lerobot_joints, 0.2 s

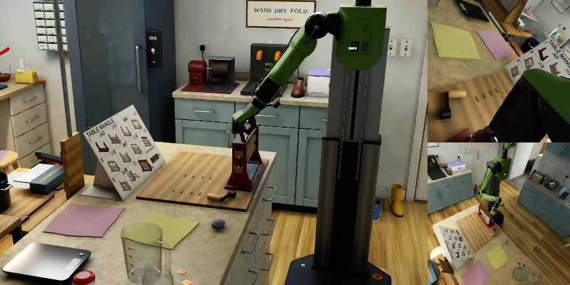R joints 0 35 116 -101 61, 417 -398 229, -9 -5 -99, 53 -85 0, 0, tips 21 44 80, 18 43 123, 6 44 75, -10 41 66. Torso joints 942. Base. Camera 2254 31 889, -90 -27 -34, -28 96 -1
{"j1.pos": -0.5, "j2.pos": 34.8, "j3.pos": 116.1, "j4.pos": -101.3, "j5.pos": 61.0, "grip.pos": 0, "thumb_x.pos": 20.9, "thumb_y.pos": 43.8, "thumb_z.pos": 80.3, "index_x.pos": 18.2, "index_y.pos": 43.3, "index_z.pos": 122.9, "middle_x.pos": 5.8, "middle_y.pos": 44.0, "middle_z.pos": 74.8, "ring_x.pos": -9.9, "ring_y.pos": 40.6, "ring_z.pos": 66.0, "t1.pos": 942.5, "forward.pos": 0.0, "left.pos": 0.0, "turn_left.pos": 0.0}

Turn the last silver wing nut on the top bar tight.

{"j1.pos": -1.8, "j2.pos": 36.7, "j3.pos": 116.3, "j4.pos": -102.2, "j5.pos": 64.1, "grip.pos": 0, "thumb_x.pos": 21.1, "thumb_y.pos": 44.1, "thumb_z.pos": 80.6, "index_x.pos": 17.1, "index_y.pos": 47.2, "index_z.pos": 124.5, "middle_x.pos": 5.8, "middle_y.pos": 44.0, "middle_z.pos": 74.7, "ring_x.pos": -9.9, "ring_y.pos": 40.2, "ring_z.pos": 66.4, "t1.pos": 942.5, "forward.pos": -0.1, "left.pos": 0.0, "turn_left.pos": 0.0}
